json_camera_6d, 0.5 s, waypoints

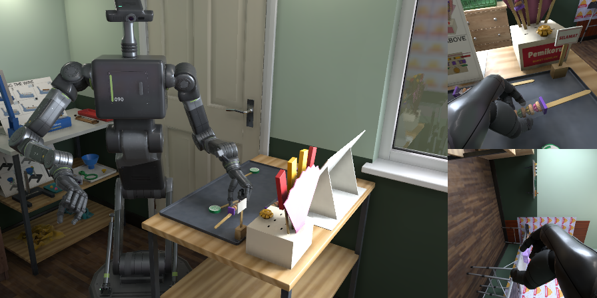R -479 217 1273, -16 88 -45, 93 -1 -36, 22, tips 15 21 125, 15 73 126, 6 43 74, -10 40 66, -21 39 60. L 47 213 1570, -26 96 -12, -88 -18 45, 13, tips 15 -26 124, 15 -65 126, 6 -44 70, -10 -40 62, -21 -40 56. Base. Camera 789, 2 -94 -35
{"right": {"position": [-0.479, 0.217, 1.273], "rotation": [0.319, 0.475, 0.820, 0.935, -0.013, -0.356], "gripper": 0.022, "thumb": [0.015, 0.021, 0.125], "index": [0.015, 0.073, 0.126], "middle": [0.006, 0.043, 0.074], "ring": [-0.010, 0.040, 0.066], "little": [-0.021, 0.039, 0.060]}, "left": {"position": [0.047, 0.213, 1.570], "rotation": [-0.404, -0.225, -0.887, -0.877, -0.182, 0.445], "gripper": 0.013, "thumb": [0.015, -0.026, 0.124], "index": [0.015, -0.065, 0.126], "middle": [0.006, -0.044, 0.070], "ring": [-0.010, -0.040, 0.062], "little": [-0.021, -0.040, 0.056]}, "base": [0.000, 0.000, 0.000]}

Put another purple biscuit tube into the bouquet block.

{"right": {"position": [-0.479, 0.217, 1.273], "rotation": [0.319, 0.474, 0.820, 0.934, -0.013, -0.356], "gripper": 0.022, "thumb": [0.015, 0.020, 0.124], "index": [0.015, 0.072, 0.126], "middle": [0.006, 0.044, 0.074], "ring": [-0.010, 0.040, 0.066], "little": [-0.021, 0.039, 0.060]}, "left": {"position": [0.048, 0.178, 1.557], "rotation": [-0.404, -0.224, -0.887, -0.876, -0.183, 0.446], "gripper": 0.000, "thumb": [0.015, -0.029, 0.124], "index": [0.015, -0.062, 0.126], "middle": [0.006, -0.044, 0.069], "ring": [-0.010, -0.041, 0.062], "little": [-0.021, -0.040, 0.056]}, "base": [0.000, 0.000, 0.000]}
